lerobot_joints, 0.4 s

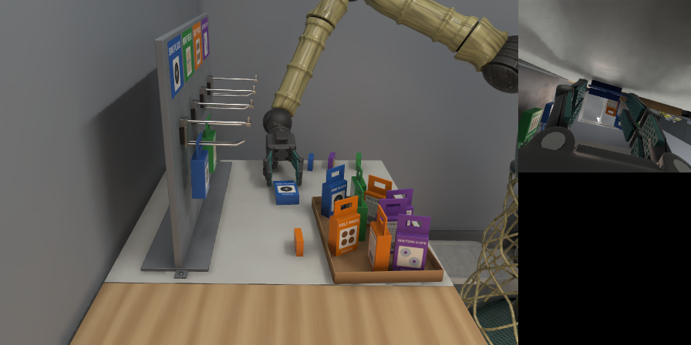R joints 138 50 -8 103 56 -51 33, 718 -424 34, 49 80 -35, -85 52 0, 66. Torso joints 555. Camera 1418 490 522, -52 -76 -38, -83 56 -1
{"j1.pos": 137.7, "j2.pos": 50.0, "j3.pos": -7.6, "j4.pos": 103.0, "j5.pos": 55.9, "j6.pos": -51.1, "j7.pos": 33.0, "grip.pos": 59, "t1.pos": 555.3}

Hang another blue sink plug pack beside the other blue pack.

{"j1.pos": 136.7, "j2.pos": 49.9, "j3.pos": -6.4, "j4.pos": 102.9, "j5.pos": 56.6, "j6.pos": -50.4, "j7.pos": 32.6, "grip.pos": 59, "t1.pos": 555.3}
